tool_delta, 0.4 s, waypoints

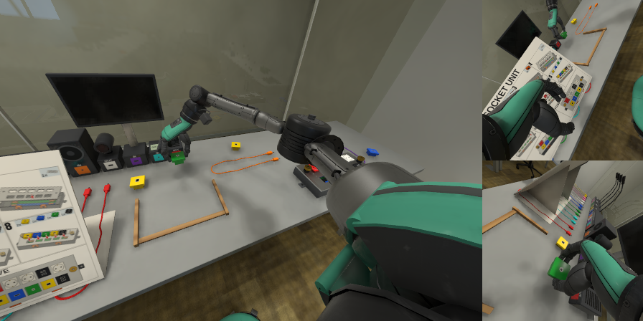R -193 369 457, 0 100 0, -90 0 -43, 40, tips 15 20 124, 24 75 125, 7 75 125, -10 42 56, -22 41 51. L -404 287 -14, 0 100 -1, -17 -1 -99, 55, tips 15 -12 125, 24 -82 125, 6 -82 125, -10 -40 66, -21 -39 60. Base. Head -36 32. Camera 1277, 6 63 77, 100 -9 0

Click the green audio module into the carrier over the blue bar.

R500499500500500500485t502522495i499488498m500489497r500500501l500500500 L501499500500500500501t500500500i500499500m500500500r500500500l500500499 B504448456
